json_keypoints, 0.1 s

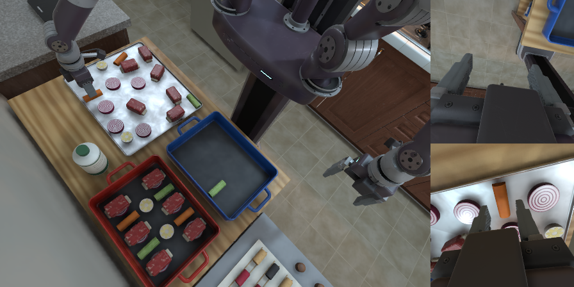R 545 -371 53, -1 0 -100, -4 -100 0, 44. L 216 445 231, 0 0 -100, 1 -100 0, 94. Base. Camera 638 256 774, -38 -21 -90, -72 67 15
{"right": {"points": [546.3, -371.0, 173.4, 546.0, -338.5, 53.6, 543.5, -402.5, 53.3]}, "left": {"points": [216.8, 444.8, 351.1, 217.0, 387.7, 231.1, 215.7, 501.7, 231.0]}, "base": [0.0, 0.0, 0.000]}

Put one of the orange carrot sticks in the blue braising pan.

{"right": {"points": [544.8, -369.0, 152.6, 545.7, -337.4, 32.4, 543.2, -401.4, 32.7]}, "left": {"points": [216.7, 444.9, 351.1, 217.0, 387.8, 231.1, 215.6, 501.8, 231.0]}, "base": [0.1, 0.0, 0.000]}
